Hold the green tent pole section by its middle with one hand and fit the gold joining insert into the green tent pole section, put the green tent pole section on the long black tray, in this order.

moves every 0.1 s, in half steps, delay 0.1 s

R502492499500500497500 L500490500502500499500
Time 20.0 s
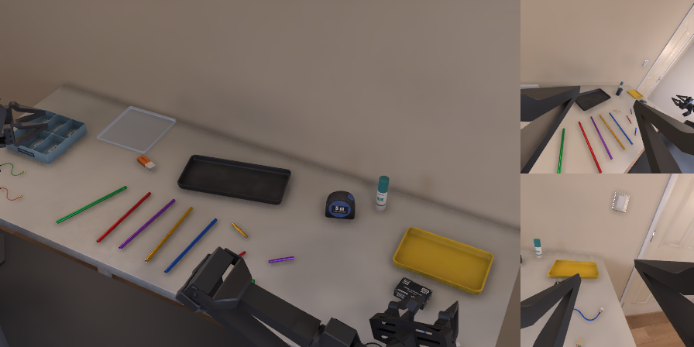C541 R583733432571508570565457438066 L383710543593508535536480409066

R500494503500498500500 L500492500
R495496509500496500500 L501494502
R486500521498490504500 L503498503499500498500
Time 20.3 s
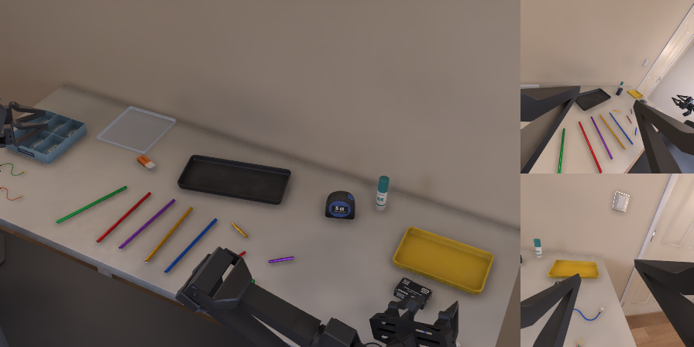C541 R583733432571508570566457438066 L383710544593508535536481409066

R479506535496482508497 L507504505496500498500
R469512548493474513500 L511514507494498499500
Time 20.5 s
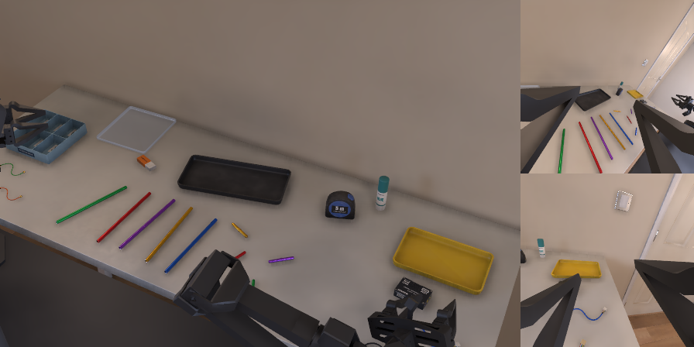C541 R582734434569509572568458440066 L383710544593508535536481409066

R464514557492468519500 L513524510493498501496
R461512563492464522500 L517532512491498502500
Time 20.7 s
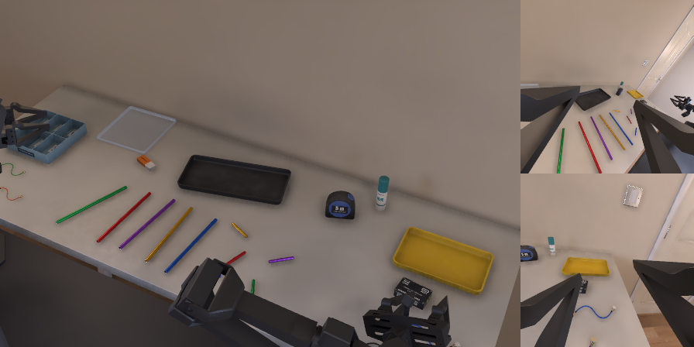C541 R578736439561515578576462448063 L384712544593509535537479409062

R459512564490460523500 L520538515490498503500
R461514563490460523500 L523546515487496506500
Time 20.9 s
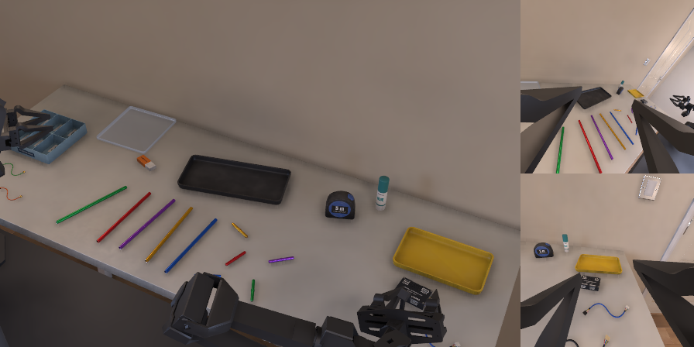C541 R575738443553520582582466455063 L385714545593510536537478410062

R464516560489460524497 L524552517485496507496
R464516560487462526500 L525558518485494510500
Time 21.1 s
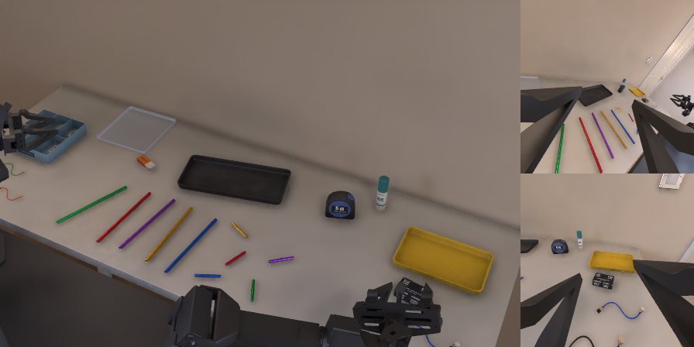C541 R571740449539527588591472469060 L388719546592514536539475411058

R464514560486462527500 L526564520486494511500
R461514560483462524500 L527568517486494514500
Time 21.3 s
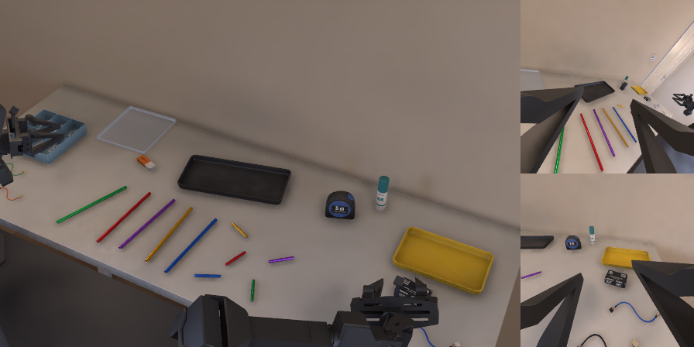C541 R567742454526533591596480480060 L390724548591519537541473413058

R459514561482460522500 L525568516487494516496
R456516564479460519500 L524570514487492518500
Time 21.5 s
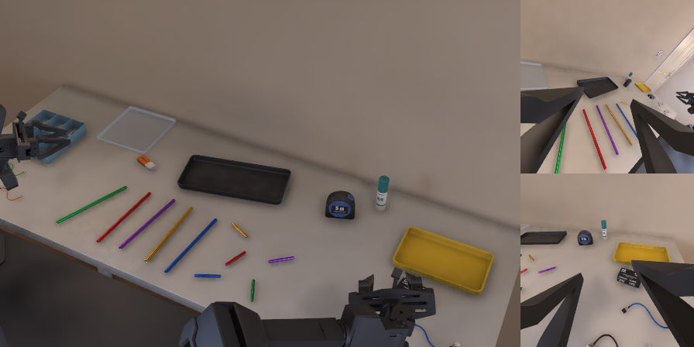C541 R564744459513539591599486491060 L392730549590524537543473414054

R454518570478460518496 L524570514488492520500
R451520576476460514500 L523568512489492522500
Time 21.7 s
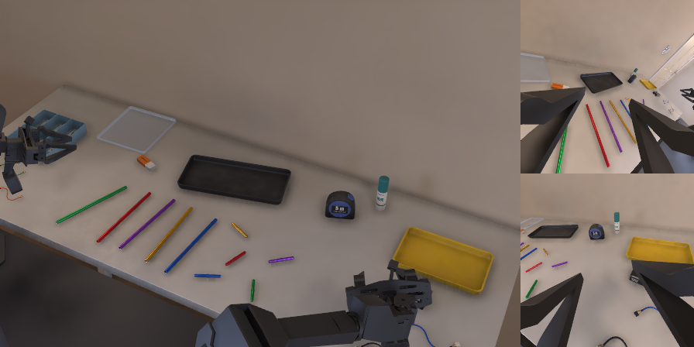C541 R559746464500545589600493503059 L394736550587530538547473416054

R448522583474460513496 L522566511491494520497
R442524588472462510500 L519562508491494520500
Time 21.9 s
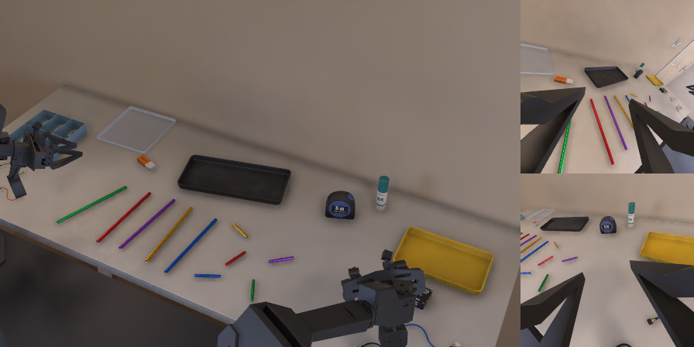C541 R555749470488552585599498515055 L395742551584537539550474417051

R436528593472462507500 L518556509494494521500
R437526587476466502500 L515548506492494519500
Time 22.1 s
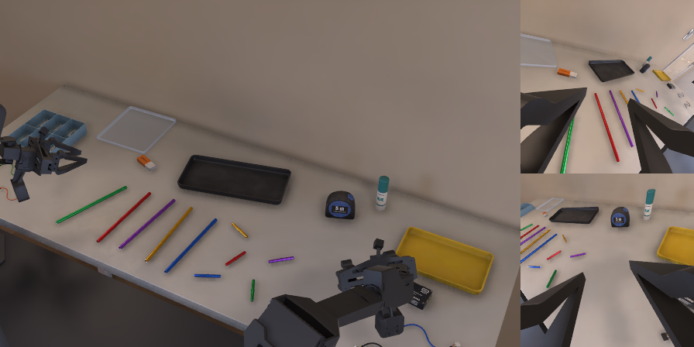C541 R549752477477558578597504525055 L396748552581544539553475419051

R443520576482472497500 L512532506497494515500
R452514565486478496500 L512520506499496511500
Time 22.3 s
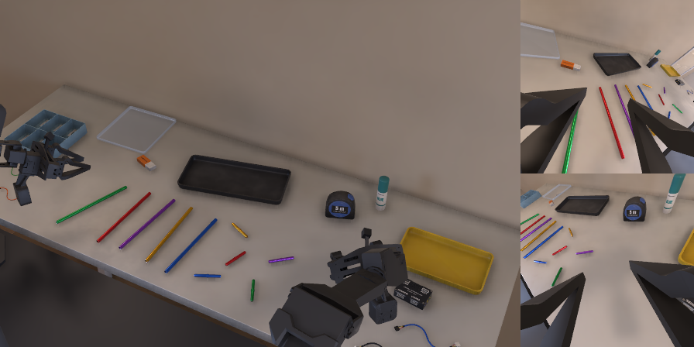C541 R544755483470563572594506534055 L397752552578549539555477420051

R458508560491482495497 L514516504499496508500
R455510562491484495496 L515518506499498508497
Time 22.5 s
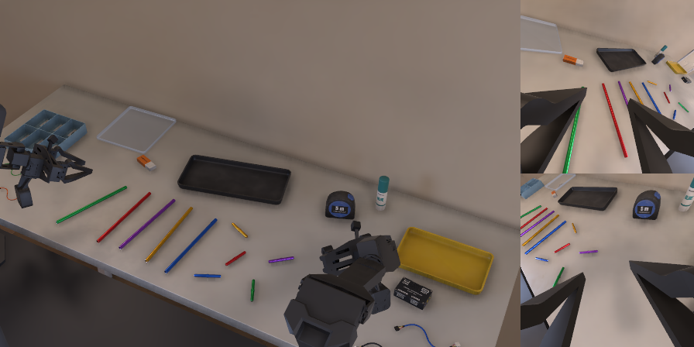C541 R541756486468565568593507537055 L397754552576552540557478421051

R441516576489482493500 L517528505500498513500
R422524591488478492500 L517536505501498517500
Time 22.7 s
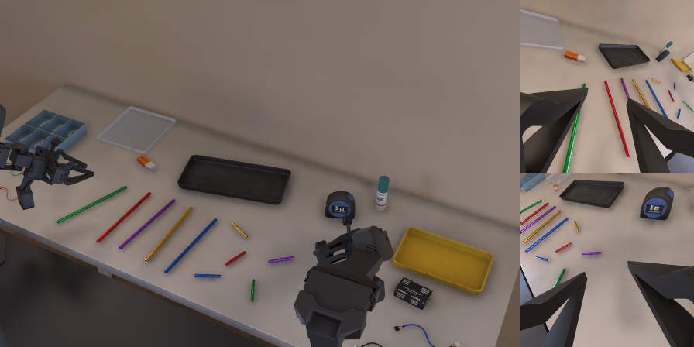C541 R536758492465569563590508542051 L398757552573556540558479422048

R407530598488476489500 L514542504502498522500
R398530600492478486497 L514542504502498522500
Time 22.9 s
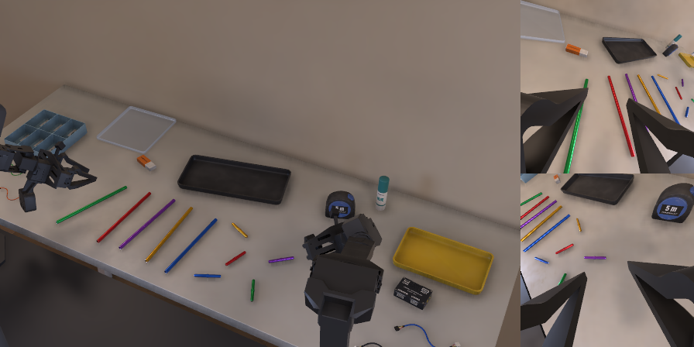C541 R528761499462572557588508547051 L398762552569560540560483422048

R391530598494480487500 L511538504502498522500
R387530596500482487500 L511532504499496518497
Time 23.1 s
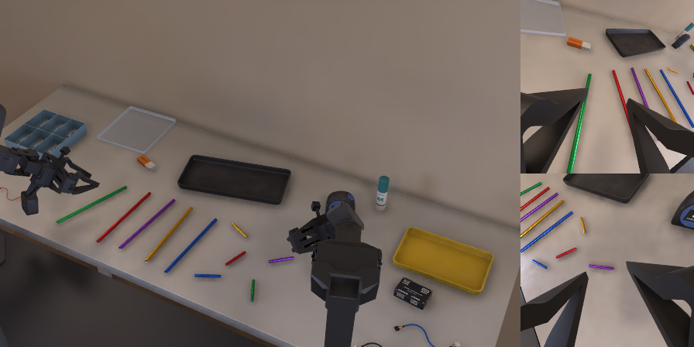C541 R520765506461576553585507552048 L399766552565565541561487422048

R386528592503484487500 L510526502500496516500
R391526585506486488500 L510520502499496511500
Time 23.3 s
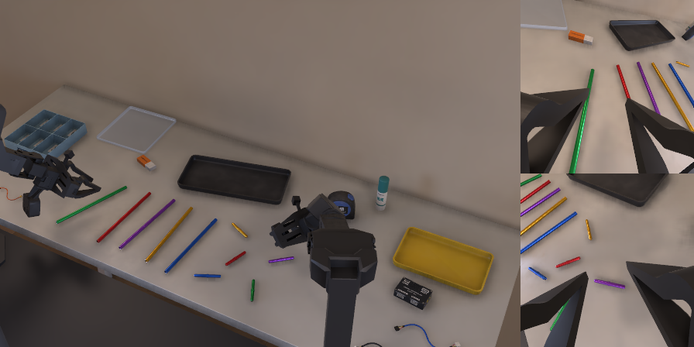C541 R513768511461577551583506555048 L399768552561568541562490422045

R401522575505488491500 L508514504499498508500
R414518562508490494497 L508510504501498507500
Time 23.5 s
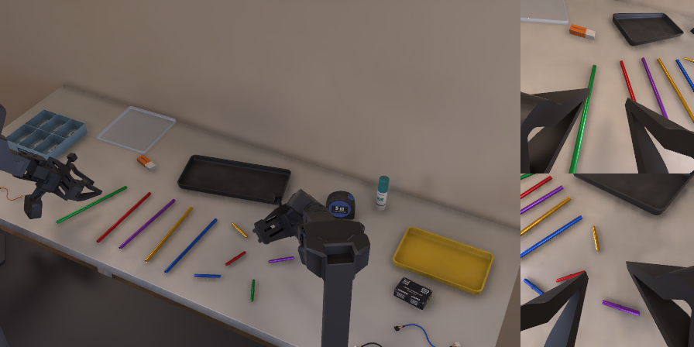C541 R504771517462578549581503558048 L399771552558570541563492423045

R437510546 L508504504
R457502532507496497500 L510500502501498502500
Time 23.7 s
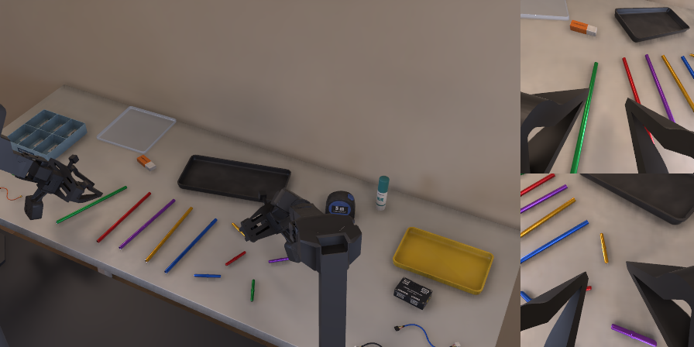C541 R496774522462579548579501561048 L398773552556572541564494424045

R478492523
hold
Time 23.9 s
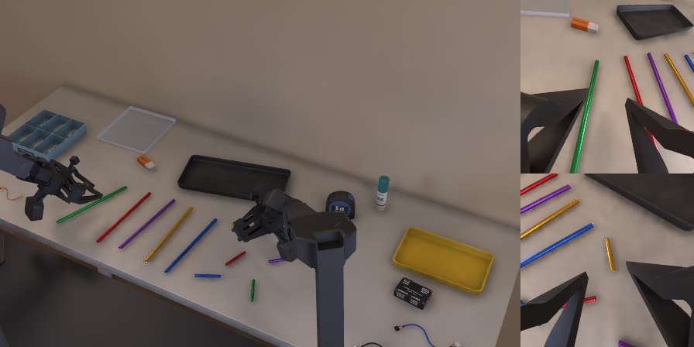C541 R494775523462579548579501561048 L398773552555573541565494424045

hold
hold
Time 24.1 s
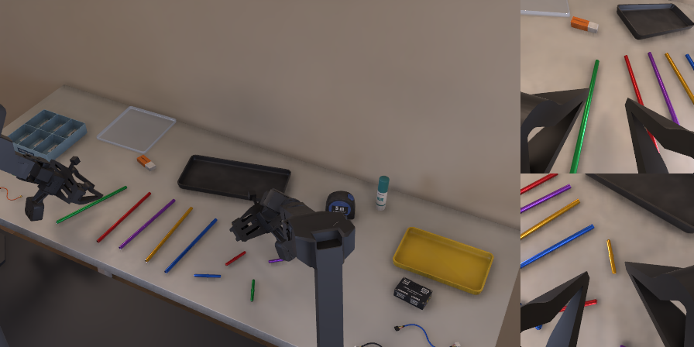C541 R493775523462579549579500562045 L398773552555573541565495424045

hold
R494494521507504502491 L502506509498498504491
R493504529508506504482 L491522515496494511481
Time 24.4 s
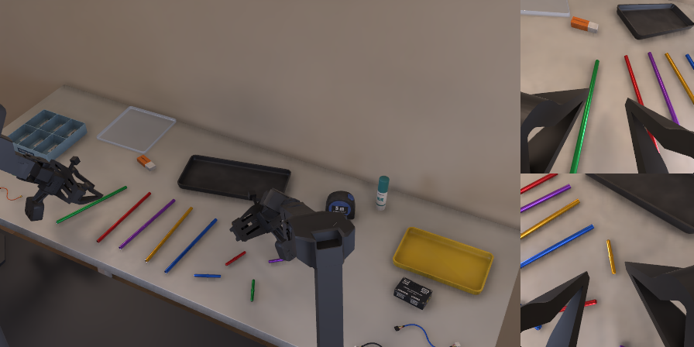C541 R493775523462579549579500562036 L398773552555573541565495424045

R490514536508506504500 L484538521493492516500
R489518534508506504500 L479542522491488518500
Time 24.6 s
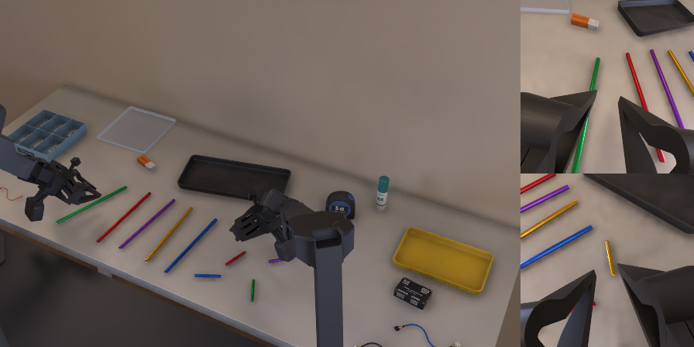C541 R493777525463578550580500560027 L397776553551576541565497424026

R491520528 L483540514493490513500
R494522518505504503500 L487536506495492509500
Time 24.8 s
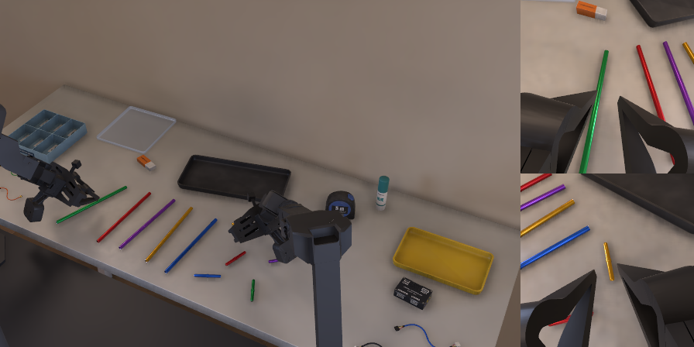C541 R493780527463578551581500559027 L395780555545580540567499426026

R494516512 L494526502497496505500
R498510510 L494520502
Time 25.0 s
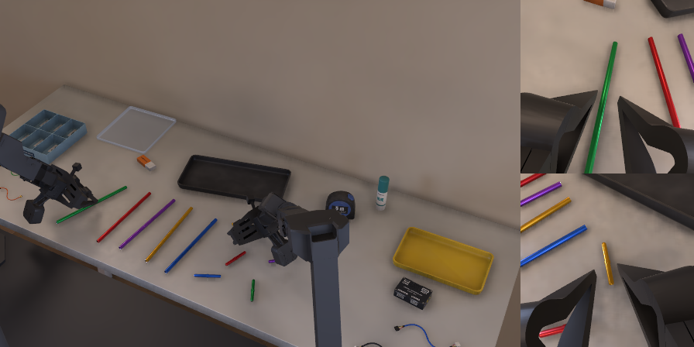C541 R492782527463577552581500559027 L394783555543581540569499428026

R498504507 L496512501500502503500
R498500504501502502500
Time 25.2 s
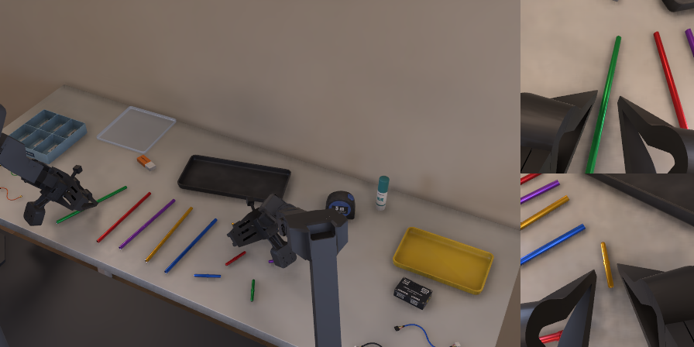C541 R492784528463576552581500558027 L393785555542582539569500428026

L500502500
R498494504
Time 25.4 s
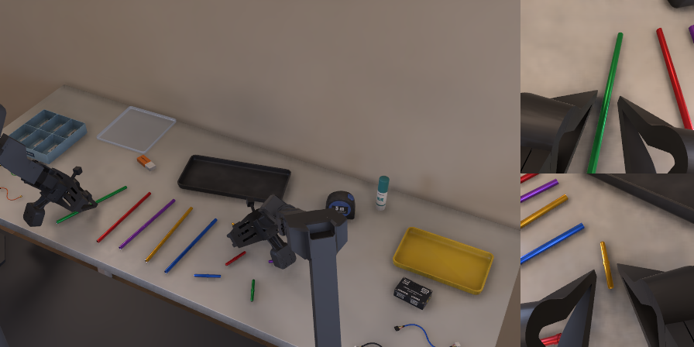C541 R492784528463577552581500558027 L393785555541582539569500428026

hold
hold
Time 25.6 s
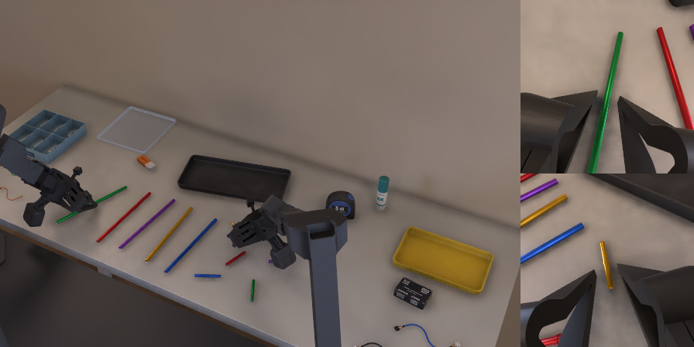C541 R492784528463577552581500558027 L393785555541582539569500428026

hold
R498492504503500500486 L500500500500500500487
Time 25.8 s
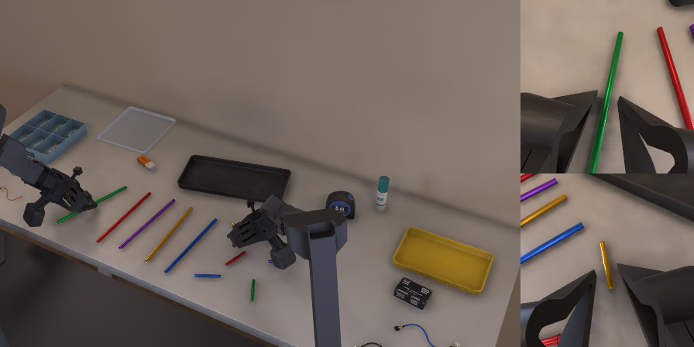C541 R492784528463577552582500558027 L393785555541582539569500428026

R498492504503500500473 L500502500500500500474
hold
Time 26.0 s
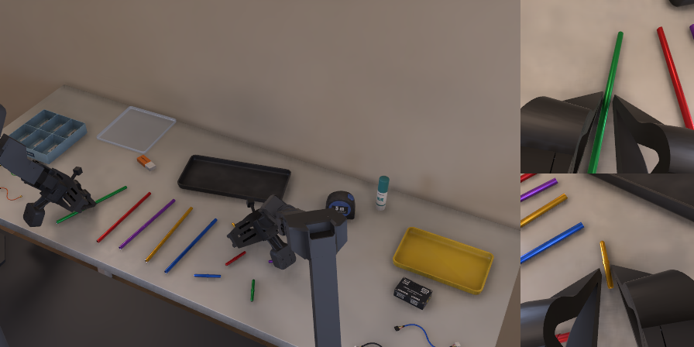C541 R492784528463577552582500558006 L393786555541582539569500428007

hold
L500502500
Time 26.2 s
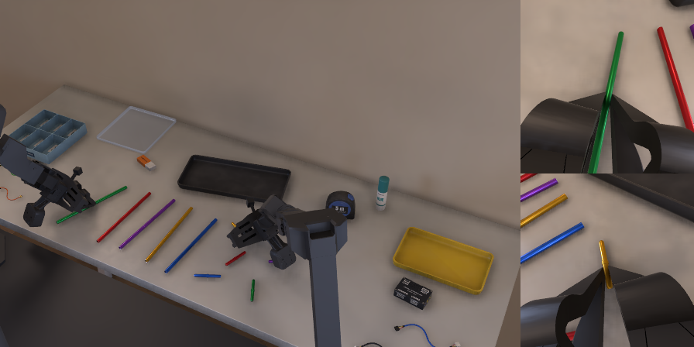C541 R492784528463577552581500558006 L393786555541582539569500428007

hold
hold
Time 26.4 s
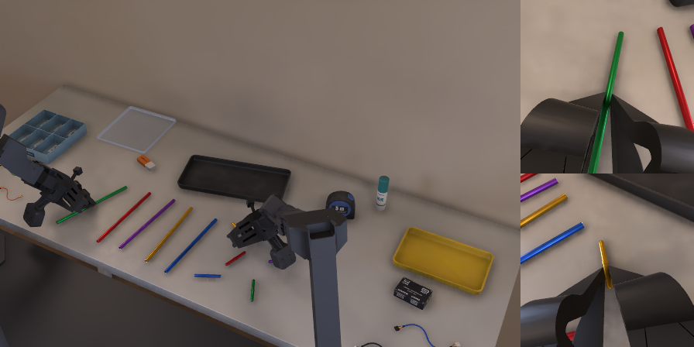C541 R492784528463577552581500558006 L393786555541582540569500428007

L500500500
R498488504 L502492499500500497500
R498482504 L503478500504500492500
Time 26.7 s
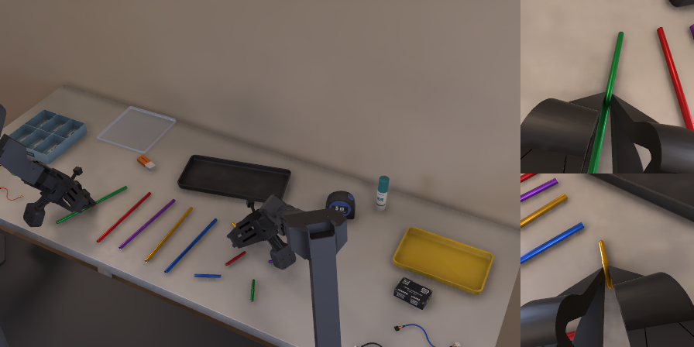C541 R492784528463577552581500558006 L393786555541582540569500428007

R498470504 L506456501506502485500
R498454504503500500500 L510432500510504477500
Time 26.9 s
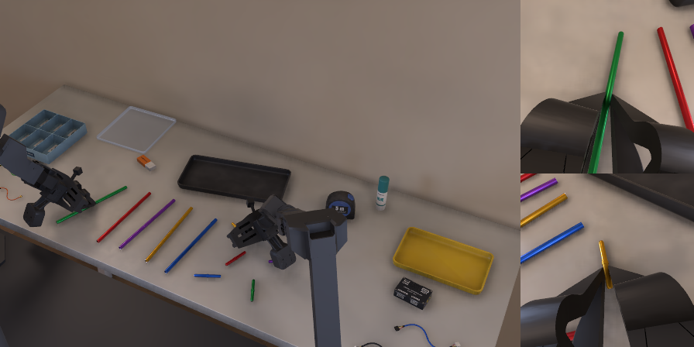C541 R492784528463577552582500558006 L393785555542582540570500428007

R498432504 L523418497512508470500
R497412505 L536414494510514468500
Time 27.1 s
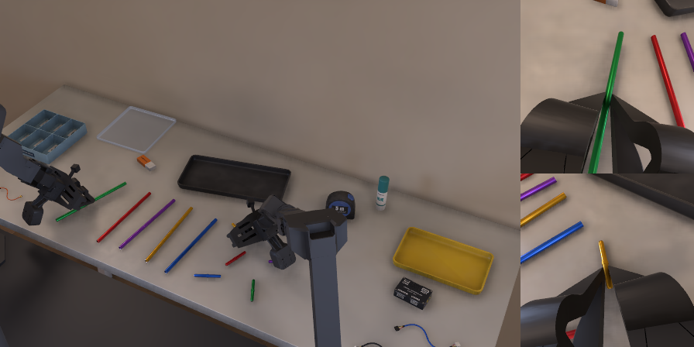C541 R492784527463578551582502557006 L394780555547578541568498427007

R502394509510492500500 L558426489509524470500
R509392508509486498500 L578440486507536477500
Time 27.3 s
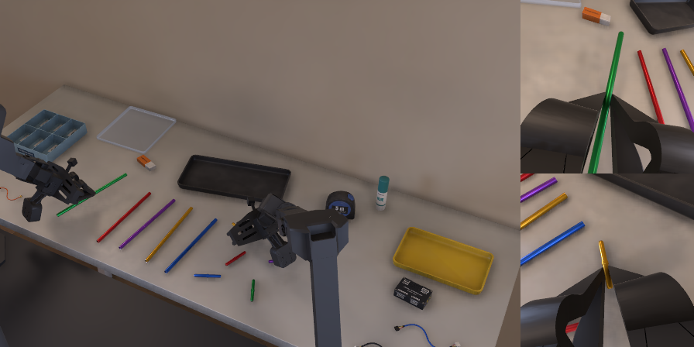C541 R492782527463578550582502557006 L396775555552574542567494426007

R522404505507478497500 L596450485504542479500
R534416504506474498500 L604460483503548485500
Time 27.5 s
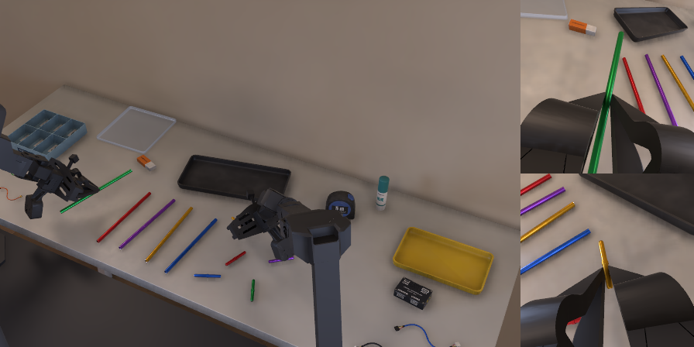C541 R492775526462579548579502561006 L402770553562569537558491419007

R540426499506470498500 L606466481500548490500
R540432496507468499500 L607470480499548493500
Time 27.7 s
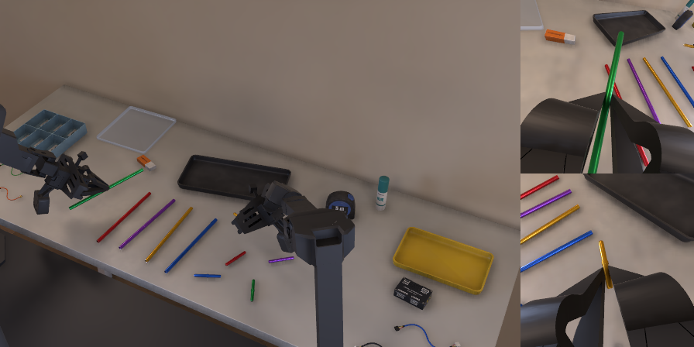C541 R495772525459580544574501567006 L410768551569567528546490412007

R539434494507468502500 L603470481499550498500
R536434494507468502500 L601472482503552500500
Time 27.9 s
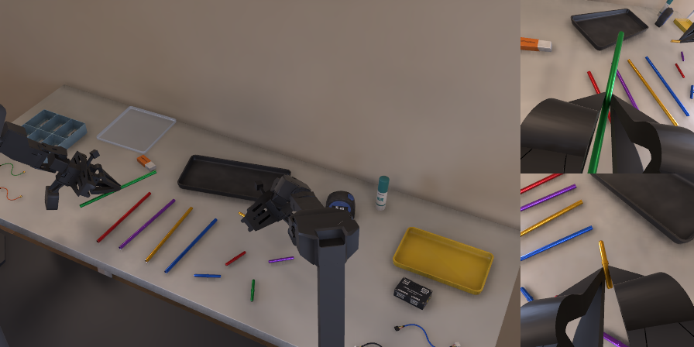C541 R499770524456581539567501574006 L418767549573566518535487407007

R535434492508468504500 L597472483503550503500
R534436491509468505500 L596472485504550505500
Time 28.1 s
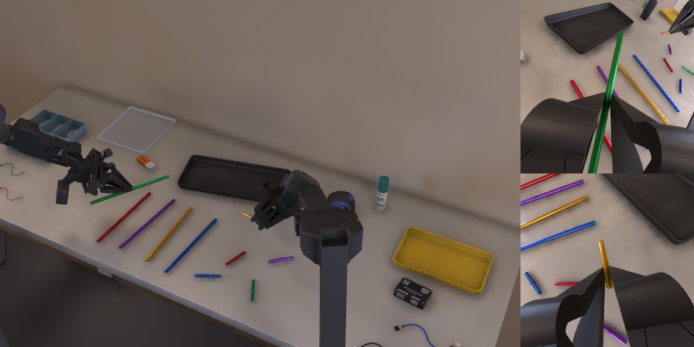C541 R502767523452581535560502580006 L426765547574567507522487403007

R528440490509472505500 L593472484506550508500
R523444494509476505500 L590472484509548508500
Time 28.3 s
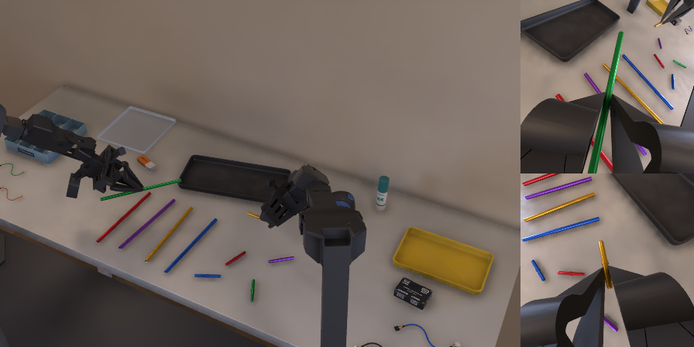C541 R504766522449580531554502584006 L431765546574568500512487402007

R511450501509482505500 L589472482513548510500
R498458510 L590470481517546512500
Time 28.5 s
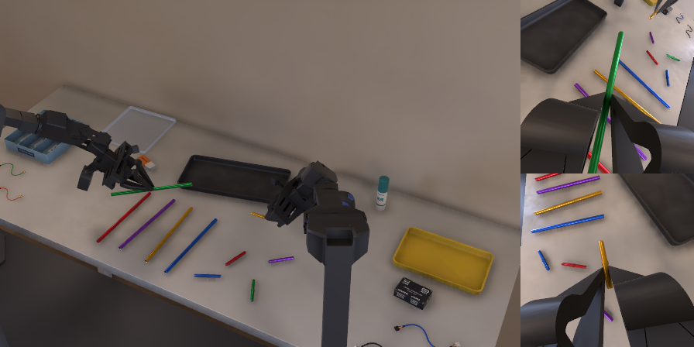C541 R507763520445579527546502589006 L439763545570571490496489401007

R487466518508494504500 L589468482518542513500
R479476522507496502500 L587468484520538512500
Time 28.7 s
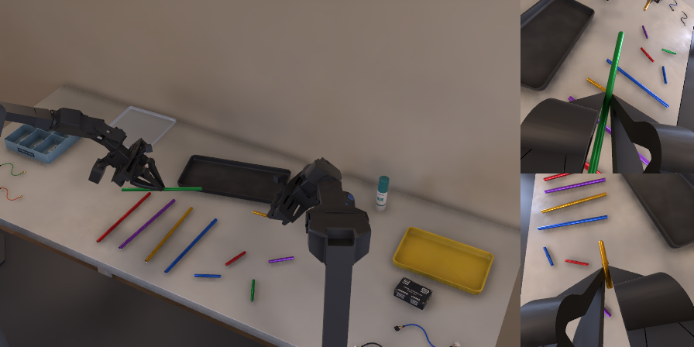C541 R507762520444579526544502590006 L444762544567573485487491401007

R472484525 L580472484518530509500
R470488527 L570476485515522506500
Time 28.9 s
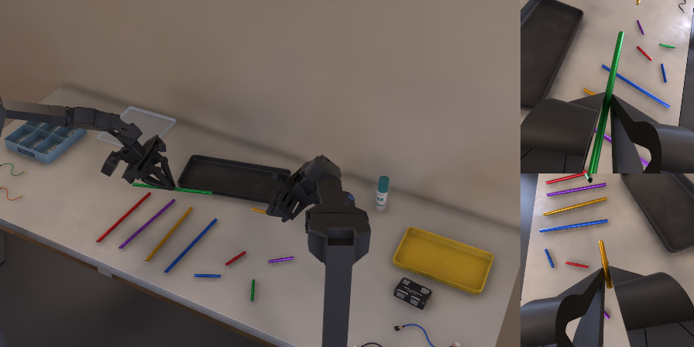C541 R505761522443578526543501590006 L452761542560578481475496403007

R473488524 L557480488
R481486521 L544480490
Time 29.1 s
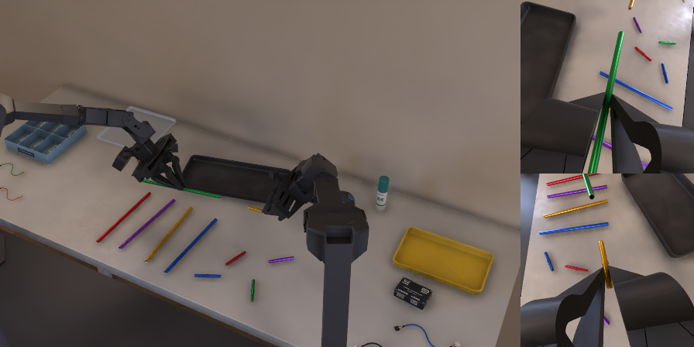C541 R503761523443578526542501591006 L457760541557580481470498405007

R488486517 L529482495503504497500
hold
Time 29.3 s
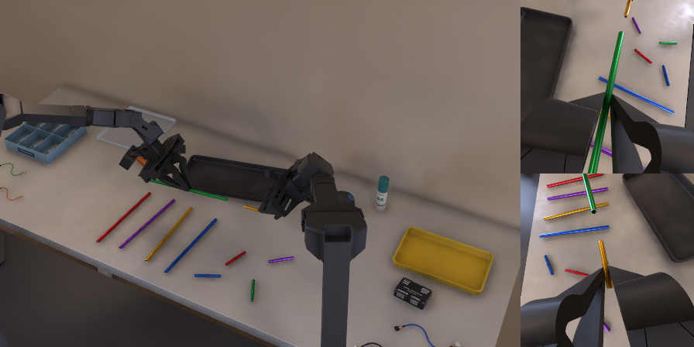C541 R502761524443578526542501591006 L460760540556580481468499405007

L510482500
hold
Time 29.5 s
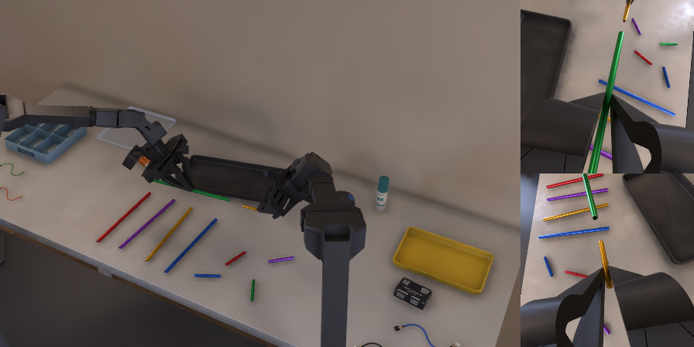C541 R501761524443578526542501591006 L461760540556581480467499405007

hold
R496484511 L513484500502502496500
R494484512 L517486499503504497500
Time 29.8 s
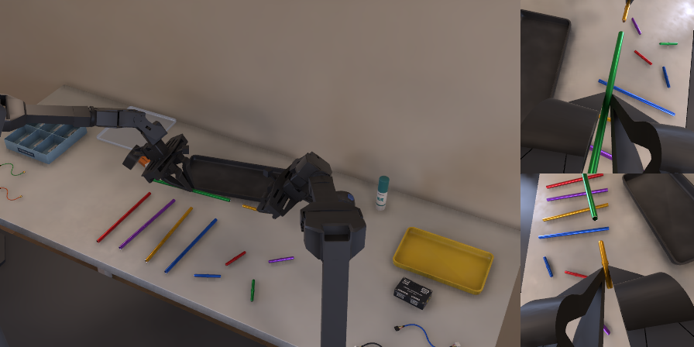C541 R501761524443578526542501591006 L461760540556581480467499405007

R492484512 L521490501
R490484513 L523490500503506500500
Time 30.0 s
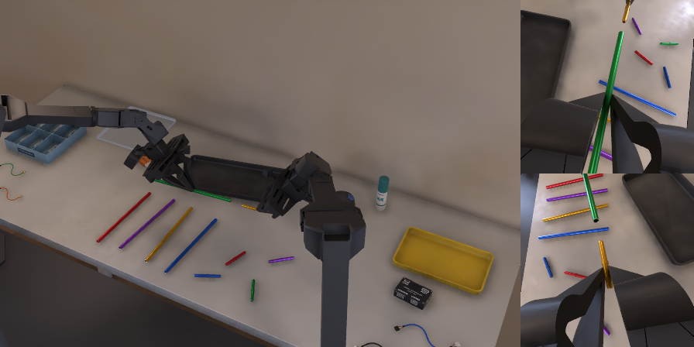C541 R501761525443578526542501591006 L462761540555581480466500406007

R490484513 L520488499
L517486499502504499500
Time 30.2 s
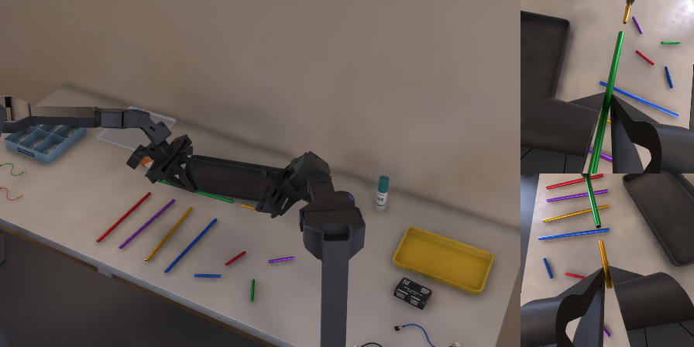C541 R500761525443578526542501591006 L463761540554582480465500406007

hold
R498484510
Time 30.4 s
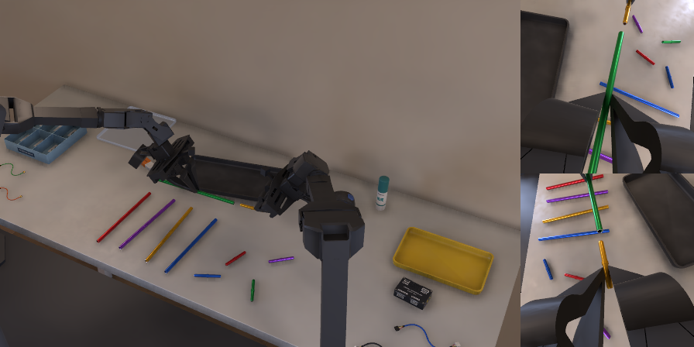C541 R500761525443578526542501591006 L464761540553582479465500407007

hold
hold
R498484510
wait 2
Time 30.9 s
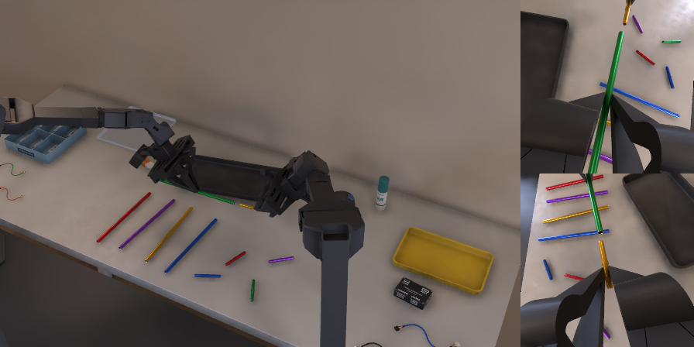C541 R500761525443578526542501591006 L464761540553582479464500407007

L507488502499500493500
L505494503497500493500
R495484509 L507496505495500491500
